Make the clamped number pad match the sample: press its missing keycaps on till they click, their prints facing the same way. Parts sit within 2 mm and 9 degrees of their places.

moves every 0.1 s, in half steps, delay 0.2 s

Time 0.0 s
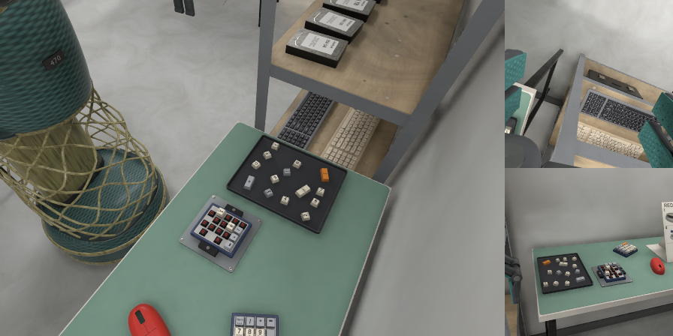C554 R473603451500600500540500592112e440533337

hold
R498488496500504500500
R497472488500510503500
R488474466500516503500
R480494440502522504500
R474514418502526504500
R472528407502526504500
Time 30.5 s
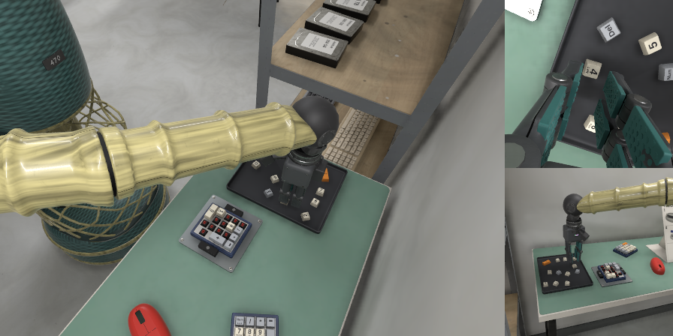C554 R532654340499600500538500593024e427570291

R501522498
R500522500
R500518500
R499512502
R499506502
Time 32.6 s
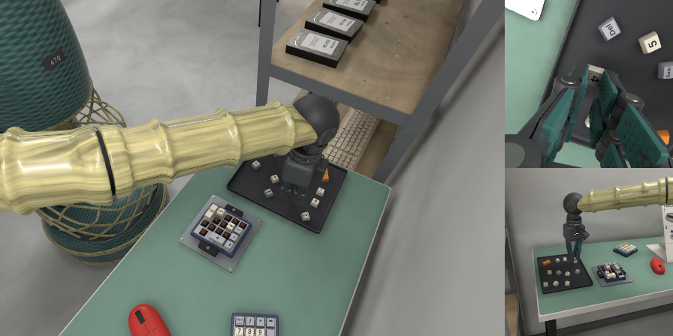C554 R533653340500600500538500593014e426570291

R473470490500546500500
R464470485500558500500
R454470481500562500500
R446474479500562500500e454472468
R442480477499562502500e452478467
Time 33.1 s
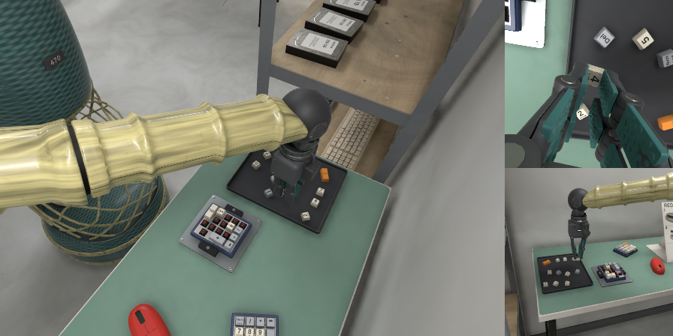C554 R527648338501600500565499576014e421564287

R441488476500564503500e451478469
R440494477502564501500
R440498477502562501500
R440502477499562502500
R441510479499562502500
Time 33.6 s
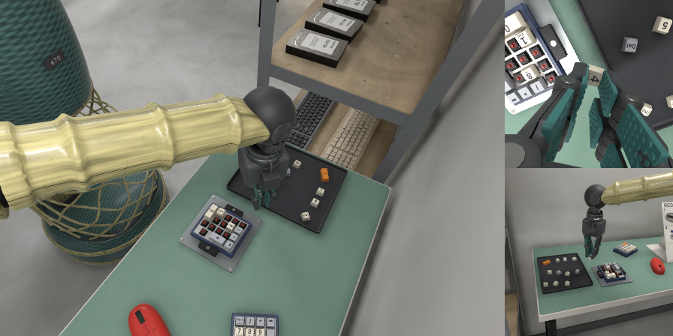C554 R511643332501600500597499525014e407557278

R449518482500562503500
R458522483502560501500
R470524487500550500500
R480520493500536500500
R491512498499518502500
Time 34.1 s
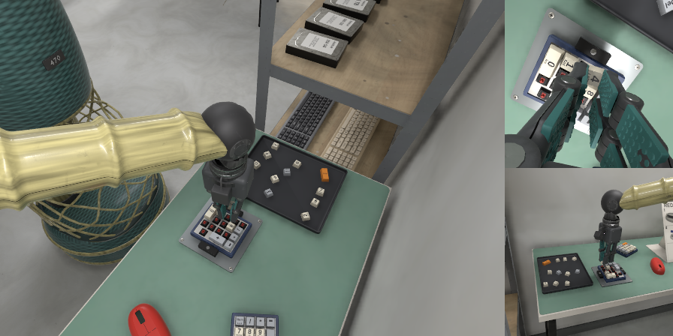C554 R496647326500600500594500466014e396553272

hold
R502498501500500500500
hold
hold
hold
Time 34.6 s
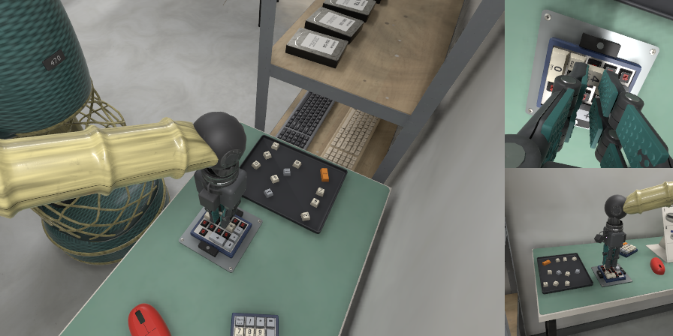C554 R494650325500600499587500451014e394553271

R502510501
R502520501
R500520500
R499516502
R499512502
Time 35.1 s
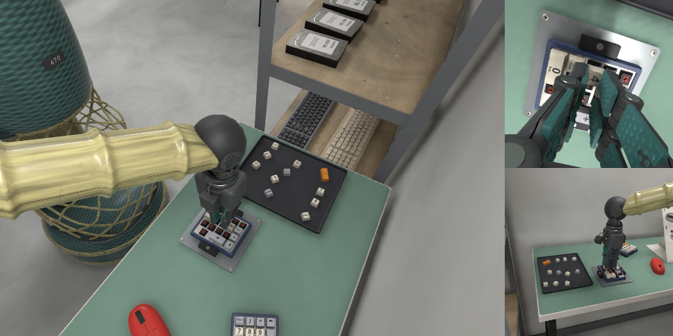C554 R494652325500600500587500451014e395554271

hold
R500502500
R500502500501500498510
R499502502500500500508
R499502502
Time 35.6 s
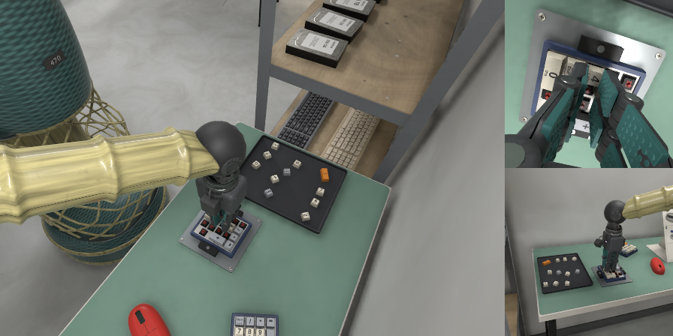C554 R494655325500600500587500451014e395555271

hold
hold
R502494501
R502488501
R500488500
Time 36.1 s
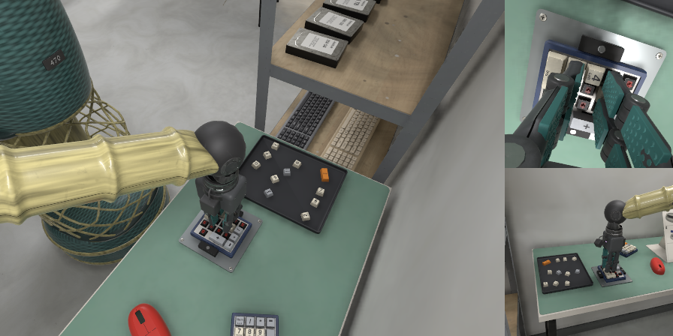C554 R494654325500600500587500451022e395555271

R500494500497500500500
hold
hold
R499500502500500500486
hold
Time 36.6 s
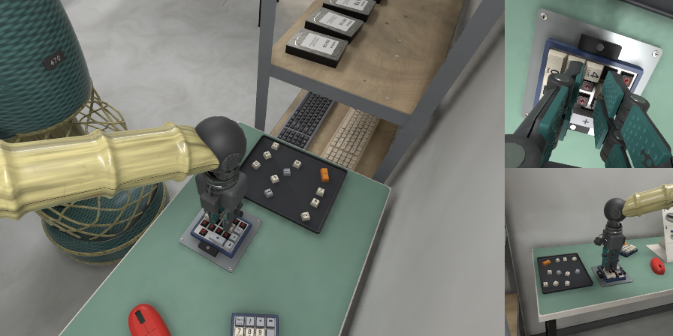C554 R494653325500600499587500451022e395554272

hold
hold
R500500500
R500504500
R500512500
R500516500
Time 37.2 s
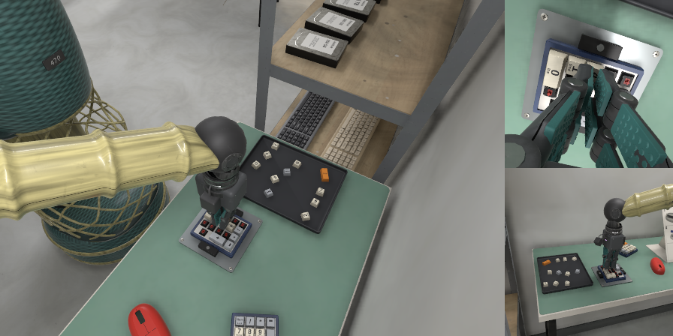C554 R494653325500600499587500451006e395554272

R500516500
R499520502
R500524500
R500524500
R500520500
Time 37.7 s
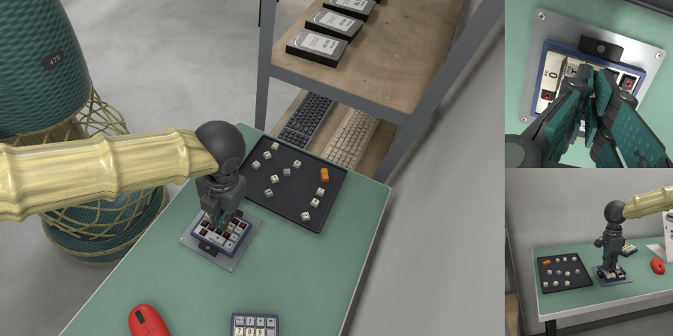C554 R494655325500600499587499451005e396555272

R500506500499500502500
R500490500500500500518
R500470500
R499458502
R500472503
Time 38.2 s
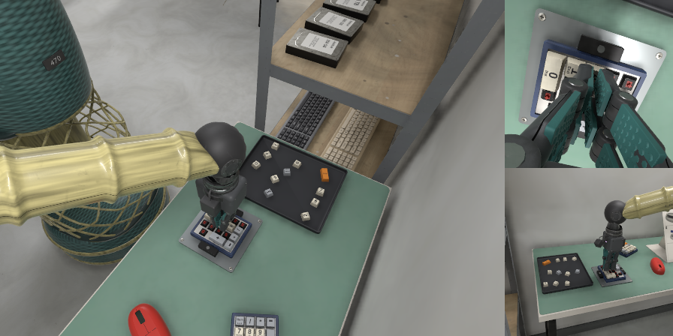C554 R494654325500600500587500451006e395555271

R502490501
hold
hold
hold
hold
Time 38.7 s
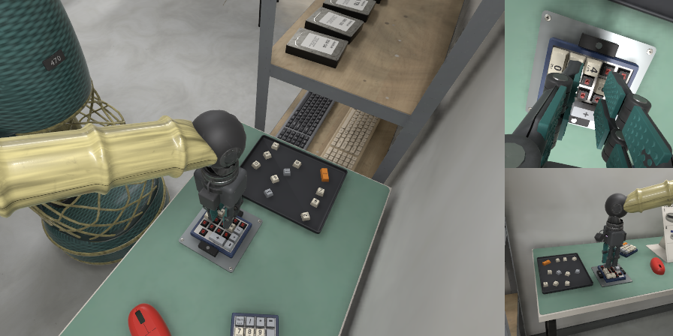C554 R494649325500600500587500451024e394553271

hold
hold
hold
R509488512500508500496
R518478523500518500500
R530474537500526500500
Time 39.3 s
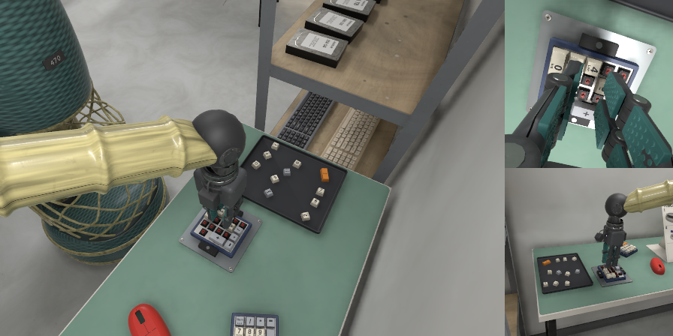C554 R494648325500600500587500451023e394553271

R540478550500532500500
R552490561500536500500
R557504567500536500500
R557516567500534500500
R554522565500534500500
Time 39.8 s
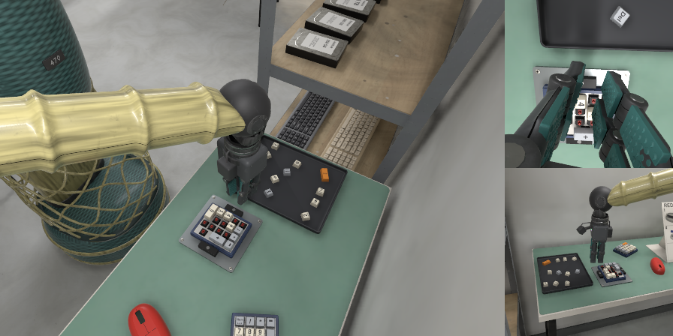C554 R505643338500600500570500428020e404548280

R549530559501536498500
R540536550501534498500
R528534533500528500500
R517528520500520497500
R507516510500510497500
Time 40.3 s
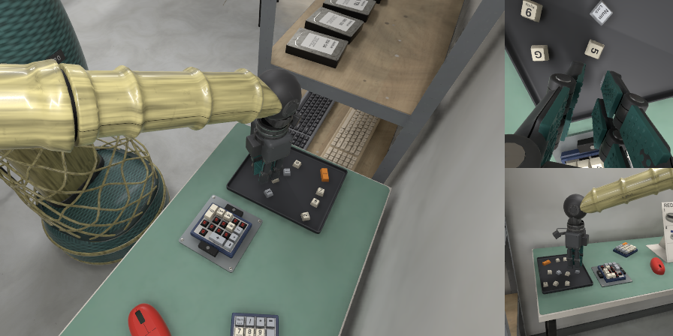C554 R518651353499600500543501410020e422550295

hold
hold
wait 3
R498500499
hold
hold
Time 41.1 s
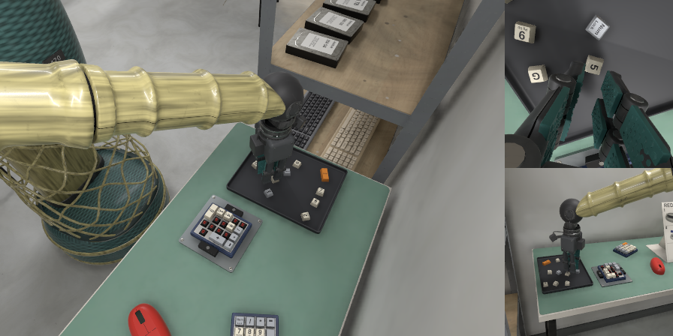C554 R520654355500600500537500407020e425551298

hold
R502512501
R503524502
R502526501
R502516501
